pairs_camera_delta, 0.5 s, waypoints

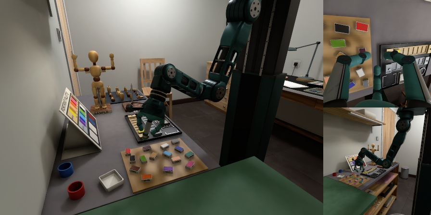R -60 98 692, -27 79 54, 15 -52 84, 37, tips 0 -27 152, 23 13 152, -23 13 152. Base. Camera 1215, -1 -93 -37

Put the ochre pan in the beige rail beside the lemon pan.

position x=+25 y=+37 z=-67 rotation rx=-0.3 ry=-14.1 rz=-5.7 grip=+1 thumb thumb_x=+0 thumb_y=+0 thumb_z=+0 index index_x=+0 index_y=+0 index_z=-1 middle middle_x=+0 middle_y=+0 middle_z=+0 | base forward=+0 left=+0 turn_left=+0.0
